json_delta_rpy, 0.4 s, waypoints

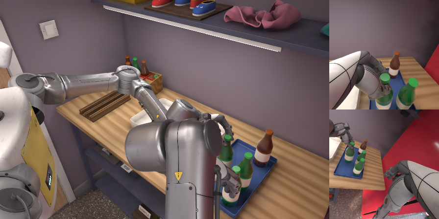R 483 -278 1215, 0 0 -100, 100 0 0, 104, tips 9 -10 133, 25 112 135, 7 113 135, -11 113 131. L 734 -18 1057, 38 -49 -79, -81 -58 -3, 20, tips 16 -33 134, 25 -67 135, 6 -70 135, -11 -45 63. Base. Camera 302 -557 1694, 26 76 -60, 94 -34 -2

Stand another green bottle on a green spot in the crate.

{"right": {"position": {"x": -1.0, "y": -0.3, "z": 0.2}, "rotation": {"roll": -0.1, "pitch": -0.1, "yaw": 0.0}}, "left": {"position": {"x": -7.5, "y": 35.4, "z": 83.0}, "rotation": {"roll": 0.0, "pitch": 0.0, "yaw": 3.8}, "grip": 0.04, "thumb": {"thumb_x": 1.7, "thumb_y": -22.6, "thumb_z": -8.2}, "index": {"index_x": -1.3, "index_y": 11.0, "index_z": -3.5}, "middle": {"middle_x": -0.3, "middle_y": 10.2, "middle_z": -4.4}, "ring": {"ring_x": -0.5, "ring_y": -2.0, "ring_z": -3.3}}}
